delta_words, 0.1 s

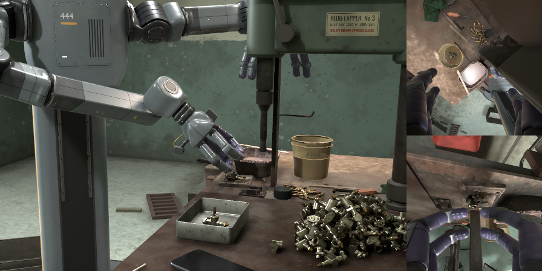R 94 311 1220, 74 67 -6, 8 0 100, 21, tips 22 -20 156, 22 20 156, -22 20 156, -22 -20 156. L 193 76 1286, 0 100 0, -89 0 -46, 151, tips 22 88 176, 22 -88 176, -22 -88 176, -22 88 176. Camera 368, 0 19 98, 100 -1 0

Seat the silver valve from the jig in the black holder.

R right 10 down 9 tipaway 0 open 1t500499500i500500500m500500500r500500500 L right 0
